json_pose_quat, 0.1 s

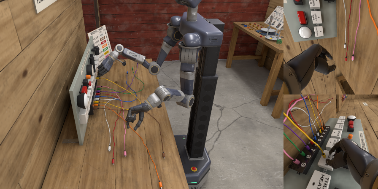R 646 -83 999, 77 1 -64, -1 100 0, 11, tips 15 28 125, 15 65 126, 7 43 74, -10 41 65, -21 39 59. L 421 489 971, 33 69 -64, -90 43 0, 12, tips 15 -27 125, 15 -66 125, 6 -44 75, -10 -40 66, -21 -40 59. Base. Camera 424 1415 1733, -5 -85 -52, -100 6 0
{"right": {"position": [0.646, -0.083, 0.999], "rotation": [0.424, -0.006, 0.906, 0.005], "gripper": 0.011, "thumb": [0.015, 0.028, 0.125], "index": [0.015, 0.065, 0.126], "middle": [0.007, 0.043, 0.074], "ring": [-0.010, 0.041, 0.065], "little": [-0.021, 0.039, 0.059]}, "left": {"position": [0.421, 0.489, 0.971], "rotation": [0.357, -0.483, 0.767, 0.226], "gripper": 0.012, "thumb": [0.015, -0.027, 0.125], "index": [0.015, -0.066, 0.125], "middle": [0.006, -0.044, 0.075], "ring": [-0.010, -0.040, 0.066], "little": [-0.021, -0.040, 0.059]}, "base": [0.000, 0.000, 0.000]}

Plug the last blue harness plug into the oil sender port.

{"right": {"position": [0.624, -0.086, 1.007], "rotation": [0.423, 0.030, 0.905, -0.012], "gripper": 0.012, "thumb": [0.015, 0.027, 0.125], "index": [0.015, 0.066, 0.126], "middle": [0.007, 0.043, 0.075], "little": [-0.021, 0.040, 0.059]}, "left": {"index": [0.015, -0.066, 0.126], "middle": [0.006, -0.044, 0.074], "ring": [-0.010, -0.040, 0.065]}}
